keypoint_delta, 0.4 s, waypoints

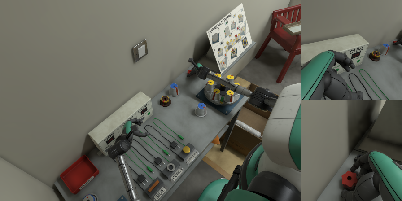R 172 980 1004, -51 79 35, 57 0 82, 30, tips 15 16 124, 15 78 126, 6 44 74, -10 40 66, -22 39 60. L -119 837 503, 61 71 35, 50 0 -87, 54, tips 15 -12 125, 24 -81 126, 7 -81 125, -10 -40 66, -22 -39 59. Base. Camera 1000, -8 78 62, 100 10 0

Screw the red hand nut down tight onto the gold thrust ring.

R500503500506500508495500492t500506500i500491500m500500499r500500500l501500499 L500500500500500500500500500t500501500i500500500r500500500l500500499 B500500500
